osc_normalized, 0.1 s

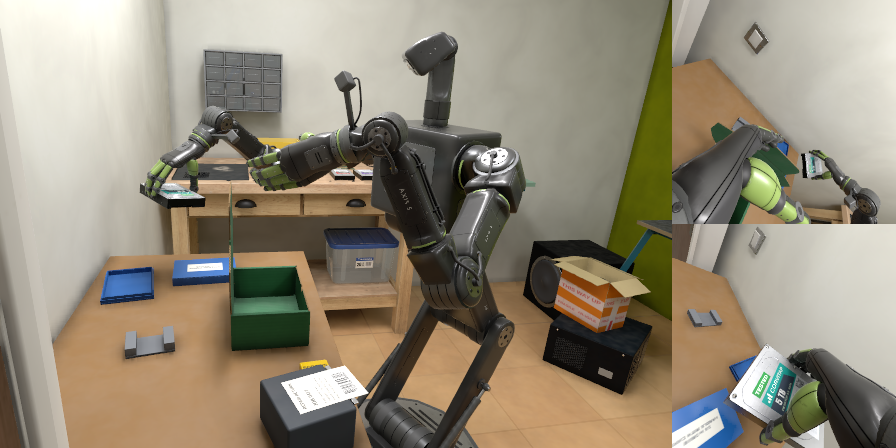R 572 -346 221, 16 -1 -99, 97 21 15, 96, tips 15 -4 125, 21 111 121, 4 109 124, -12 109 121, -28 103 103. L 498 47 391, -7 -99 -14, -91 1 41, 96, tips 15 12 123, 21 -106 124, 4 -106 125, -13 -107 122, -28 -104 102. Base. Camera 928 815 547, -57 -76 -32, -81 58 5

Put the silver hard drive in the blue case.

[0.104, 0.006, -0.097, 0.021, -0.011, -0.086, -0.74, 0.000, 0.000, 0.000, 0.000, 0.000, 0.000, 0.000, 0.000, 0.000, 0.000, 0.000, 0.000, 0.000, 0.000, 0.000, -0.002, -0.002, 0.001, 0.000, 0.000, 0.000, -1.00, 0.000, 0.000, 0.000, 0.000, 0.000, 0.000, 0.000, 0.000, 0.000, 0.000, 0.000, 0.000, 0.000, 0.000, 0.000, 0.000, 0.000, 0.000]
